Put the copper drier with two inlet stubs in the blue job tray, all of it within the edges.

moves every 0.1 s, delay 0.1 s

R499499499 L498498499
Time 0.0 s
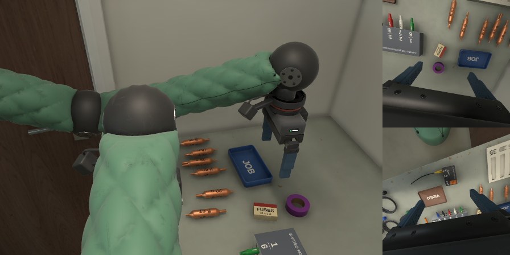C538 R486614328500600500487500599110e481577204 L547624384500600500487500599110e433616416

R499496499 L499496499
R499489499e500493501 L499489499e506487495
R498480499e500484501 L499480499e505478495
R498475499e500479501 L498474499e505474496
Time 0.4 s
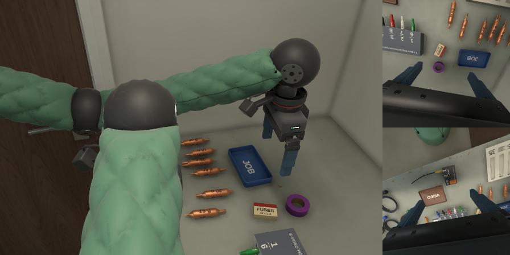C538 R486609328500600500487500599110e481572204 L547620384500600500487500599110e433612416

R498475498e500479501 L498474498e506475496
R499477498e500481501 L499477498e506476495
R499483499e499484501 L500483499e504478495
L499492499
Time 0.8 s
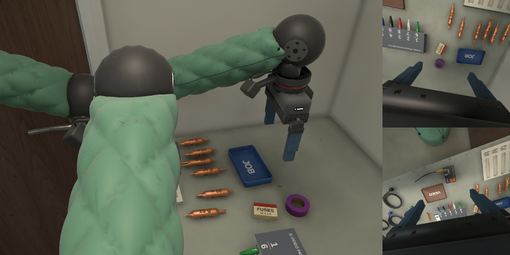C538 R486600328500600500487500599110e481563204 L547611384500600500487500599110e433603416

hold
L499499499
hold
hold
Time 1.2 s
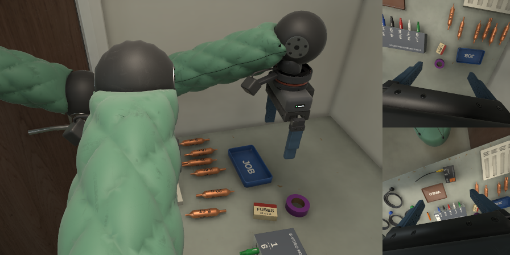C538 R486600328500600500487500599110e481563204 L547611384500600500487500599110e433603416

L506501490498493500460e511492491
L517504480496484501460e518486486
L529508468493473501460e526479482
L538511461491462500460e527480474
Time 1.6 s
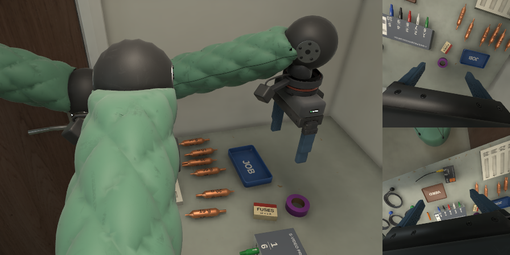C538 R486600328500600500487500599110e481563204 L554614376499600493464506593076e439598412

L538511462491457497460e522493464
R499498499 L532509464491455495470e514506459
L523508472492455493500e505515464
L516506480493456492500e498518470
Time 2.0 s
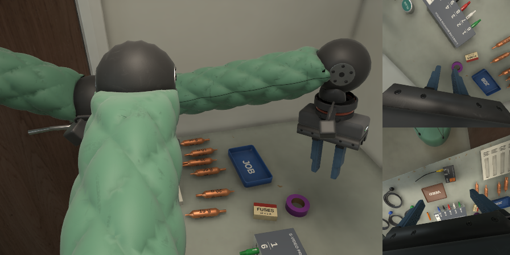C538 R486600328500600500487500599110e481563204 L569619362513598484415519550027e443601399

L508506488492457492500e492522476
L503506495491458492500
L497507501491458492500
L492507507490458493500
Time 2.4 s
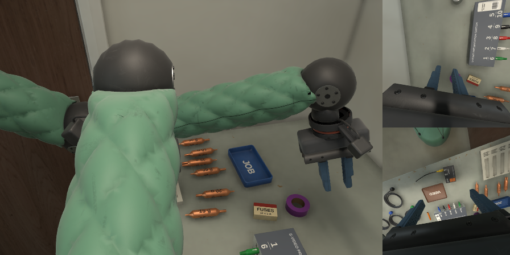C538 R486600328500600500487500599110e481563204 L571622360533593487406532486027e436614391

L487508512488459495500
L483509517487459496500e477530474
L478510523487459498500
L475511526487461499500
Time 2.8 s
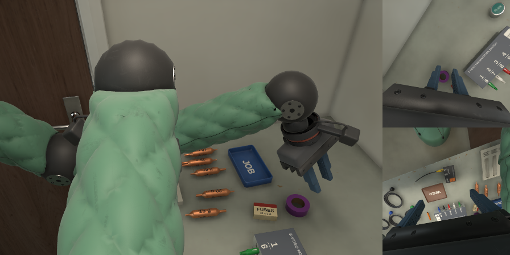C538 R486600328500600500487500599110e481563204 L564626367545589494436527428027e424628381

L472512530486462501500e480522472
L469514534486463503500e483519457
L467514536488465505500e489513442
L465515537489466506500e496505436
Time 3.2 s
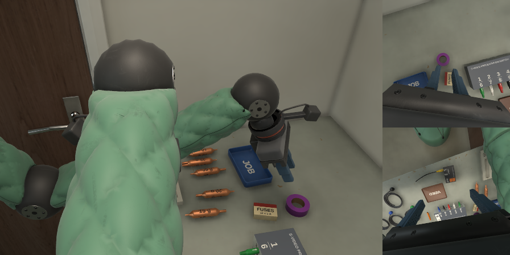C538 R486600328500600500487500599110e481563204 L551633382543590500485507401027e414638363

L462516537491469508500e502497439
L460517538492473510500e505494456
L459516539494478511500e503496483
L458515541496482511500e504497493
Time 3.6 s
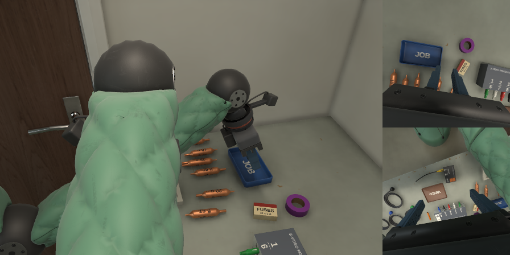C538 R486600327500600500487500599110e481563204 L534641398531595503527495404027e413638344

L458512539498490510500e503498498
L456511537500496510500e500500503
L458507533502505508500e497502506
L462504527502512505500e492507513
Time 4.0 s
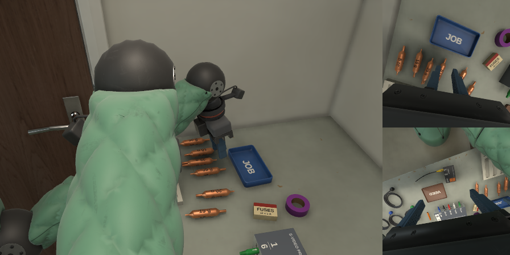C538 R486600328500600500487500599110e481563204 L515646414518598504534498406027e411640342

L471501519502513503500
L480499512502512501500
L491498505
L497499502500502500500
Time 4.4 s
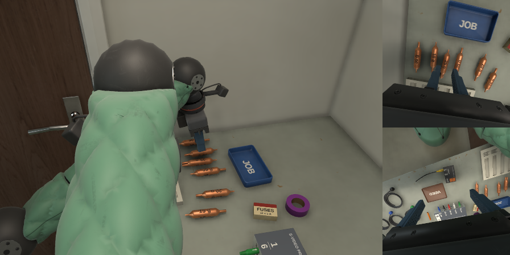C538 R486600328500600500487500599110e481563204 L506647420516599503519500402027e406643347

hold
hold
hold
hold
L498497499
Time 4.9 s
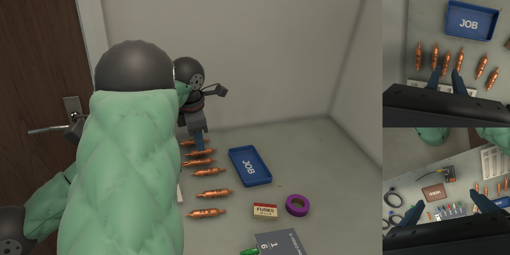C538 R486600328500600500487500599110e481563204 L506647420516599503518500402027e406643347

L497497499
hold
L499498500
hold
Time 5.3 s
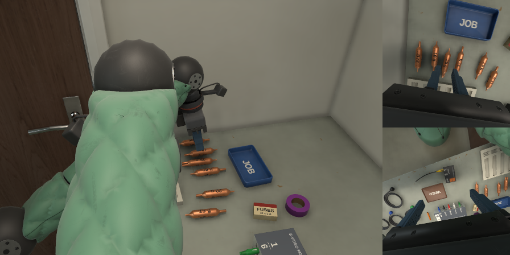C538 R486600328500600500487500599110e481563204 L506646419516599503518500402027e406643347

hold
L499504500
L500510500
L500520499
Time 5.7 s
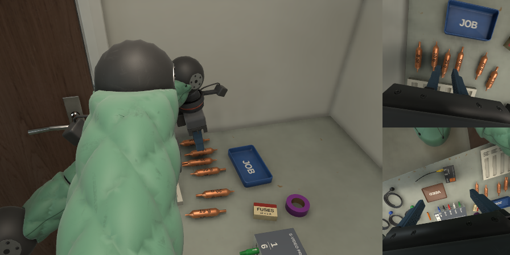C538 R486600328500600500487500599110e481563204 L506648419516599503518500402027e405644347

L500527499
L500526500e495503503
L499521500
L499516500
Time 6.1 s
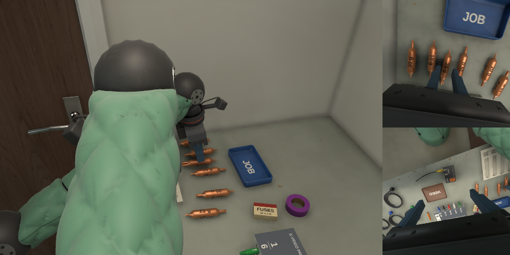C538 R486600328500600500487500599110e481563204 L506659419516599503518500402027e401646346

L499511500
L499504500
hold
L499498500499500500473
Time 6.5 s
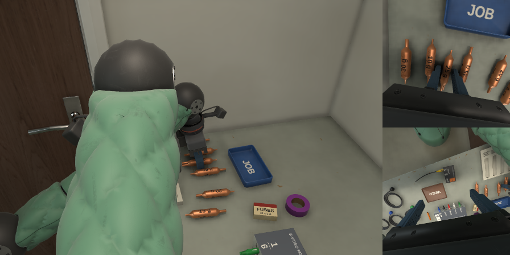C538 R486600328500600500487500599110e481563204 L506663419516599503518500402027e400646345

hold
hold
hold
hold
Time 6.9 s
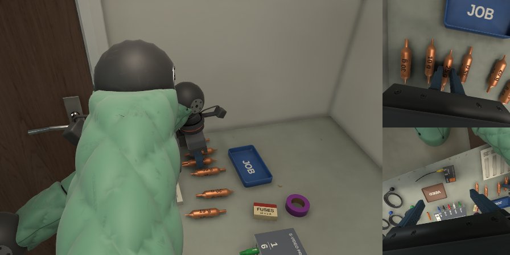C538 R486600328500600500487500599110e481563204 L506663419516599502518499402018e401646345

hold
L499492499
L499485499501502500500
L501477499501509500500
L504472499500517500500e511496523
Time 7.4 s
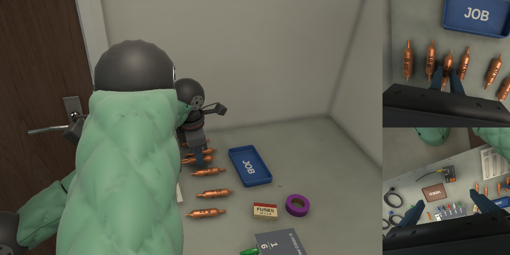C538 R486600328500600500487500599110e481563204 L507658419516599502512500401018e402645347

L513475499499526500500e514494532
L522483497499532500500e517491535
L527491496500533500500e519489535
L530496496500534500500e520487536
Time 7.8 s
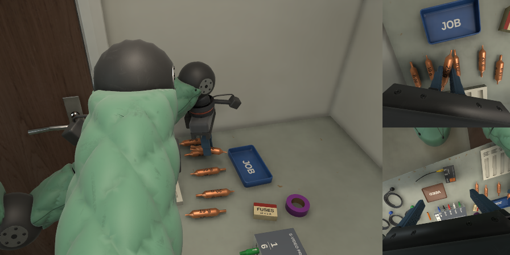C538 R486600328500600500487500599110e481563204 L516650418514599496468500405018e407643361

L530498496499534500500
L530498497499534499500
L529500496499534499500
L529501495500534499500
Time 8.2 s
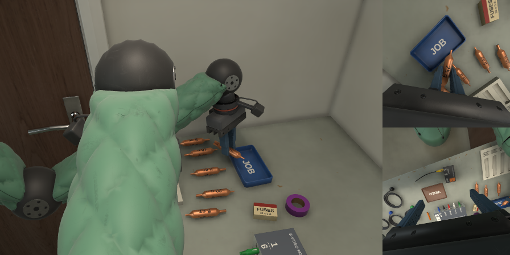C538 R486600328500600500487500599110e481563204 L529651417510599488425499433018e414637374

L527503496500533499500
L523505497500529499500
L516504498500521499500
L509502498499512499500
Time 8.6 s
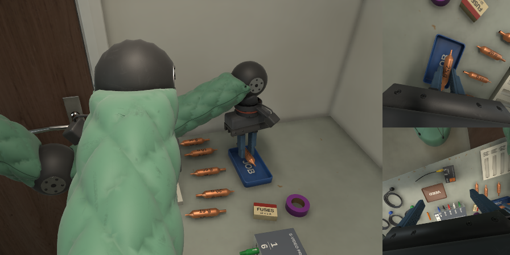C538 R486600328500600500487500599110e481563204 L540653416504599486404500470018e421630384

L503501499499505500500
L500498499500502500500
hold
hold
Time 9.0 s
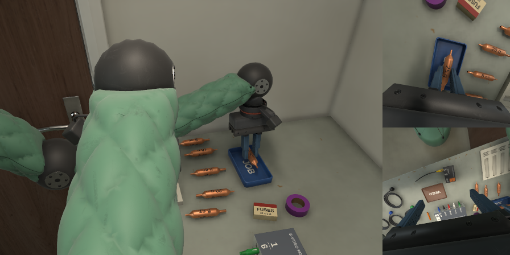C538 R486600328500600500487500599110e481563204 L541654416504599485403500475018e421629385

L500503498
L500508498
L500512499
L500513499
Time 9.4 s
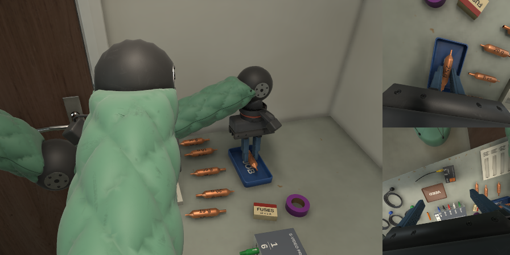C538 R486600328500600500487500599110e481563204 L541658416504599485403500475018e421630384

L499512499
L498508499
L499503499
L499500499
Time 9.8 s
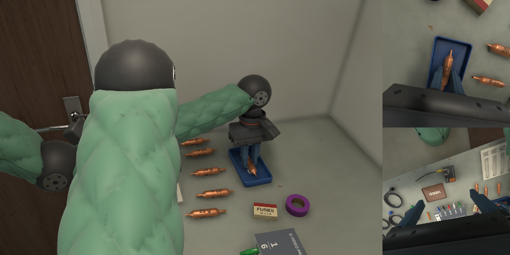C538 R486600328500600500487500599110e481563204 L541662416504599485403500475018e420630384

hold
hold
L499498499500500500518
hold
hold
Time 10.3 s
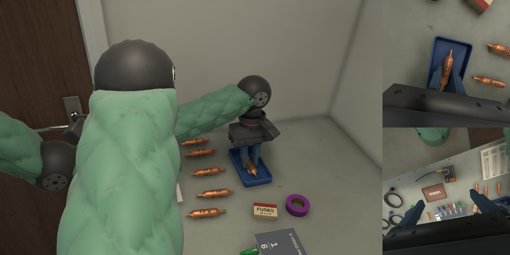C538 R486600328500600500487500599110e481563204 L541662416504599485403500475036e420630384

hold
L499495500
L499489500e507493506
L499477499500500499500
L499464499501500497500
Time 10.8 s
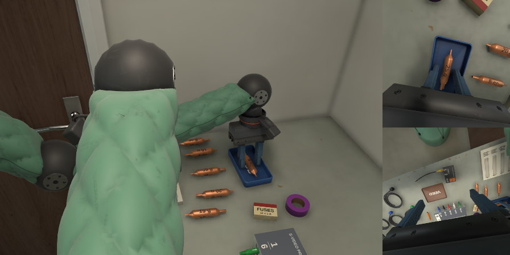C538 R486600328500600500487500599110e481563204 L541659416504599485403500475036e420630385

L500456498501500496500
L501453499500500495500
L500460499500500496500
L500473499500500497500
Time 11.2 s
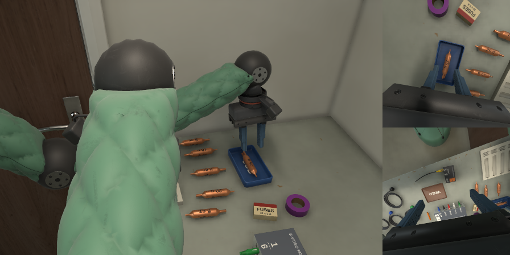C538 R486600328500600500487500599110e481563204 L542641416511598485403507475036e422629385

L500485499
hold
hold
hold
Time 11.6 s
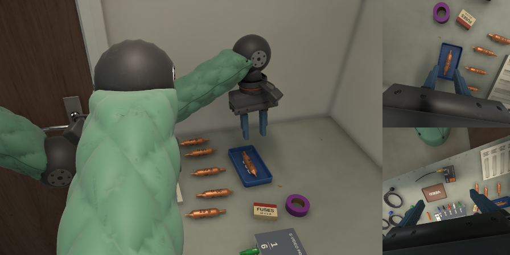C538 R486600328500600500487500599110e481563204 L542636416512598485404508475036e423628385

hold
hold
hold
hold
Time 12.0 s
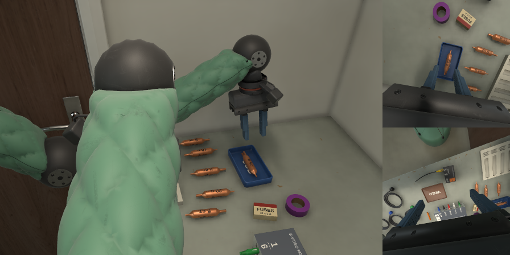C538 R486600328500600500487500599110e481563204 L542636416512598485404508475036e423628385

L499498499
hold
hold
hold
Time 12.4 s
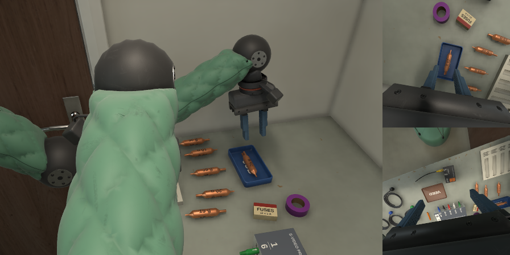C538 R486600328500600500487500599110e481563204 L542636416512598485404508475036e423628385

done
